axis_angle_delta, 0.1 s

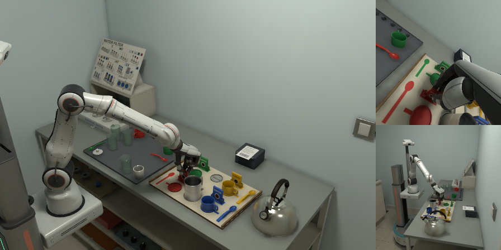R 541 -294 75, -6 0 -100, 100 -5 -6, 3, tips 21 55 176, 33 79 178, 9 80 178, -15 61 79, -31 59 72. Base. Camera -514 -1250 1113, 66 58 -48, 66 -75 -1

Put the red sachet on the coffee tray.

position: 0.0 0.0 -0.5; rotation: -0.65 -0.75 -0.09 0.1; gripper: 0.0; thumb: 0.1 1.0 -0.3; index: -0.1 -0.6 -0.2; middle: -0.1 -0.5 -0.2; ring: 0.0 0.0 0.0; little: 0.1 0.0 0.0
base: 0.0 0.0 0.0
